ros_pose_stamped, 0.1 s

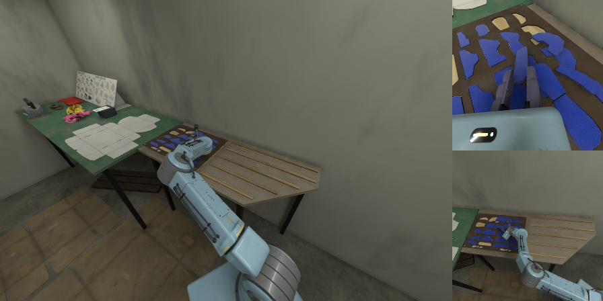R 851 -34 69, 94 4 -33, 9 -98 15, 23. Head -26 38. Camera 17 147 620, 71 -35 -62, -44 -90 0
pose: {position: {x: 0.8513, y: -0.0335, z: 0.0690}, orientation: {x: 0.811, y: 0.080, z: 0.579, w: 0.035}}
gripper: {position: 0.0231}
head: {pan: -0.456, tilt: 0.663}

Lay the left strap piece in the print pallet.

pose: {position: {x: 0.8317, y: -0.0469, z: 0.0701}, orientation: {x: 0.811, y: 0.079, z: 0.579, w: 0.035}}
gripper: {position: 0.0172}
